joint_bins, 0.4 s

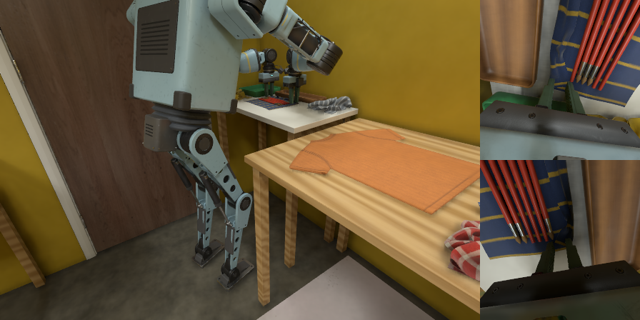R joints 71 23 -70 84 57 -90 -20, 497 -114 820, 0 1 -100, 97 -26 0, 22. L joints 61 -2 -30 61 19 -101 -78, 561 91 817, 0 0 -100, -96 27 0, 22. Torso joints 476. Base. Camera -597 -796 1127, 63 63 -44, 69 -73 -6

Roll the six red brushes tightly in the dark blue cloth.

128 128 128 128 128 128 128 40 129 128 128 126 128 129 128 43 128 128 128 128
